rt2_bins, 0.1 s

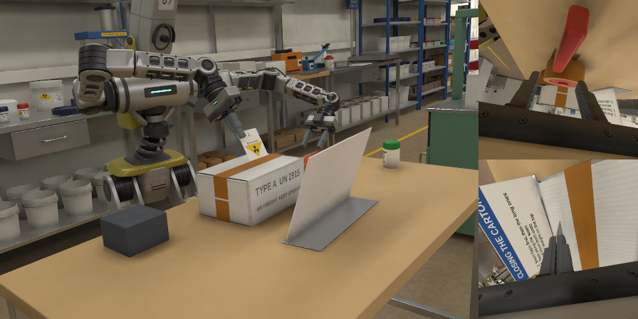R 523 31 219, 54 14 -83, -80 -22 -56, 0. L 329 475 83, 22 -73 -64, 96 29 0, 56. Base. Camera 1532 -648 455, -81 54 -24, 57 82 -7

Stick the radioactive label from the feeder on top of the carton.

0 128 130 127 128 128 128 255 128 128 128 128 128 128 125 128 128 128
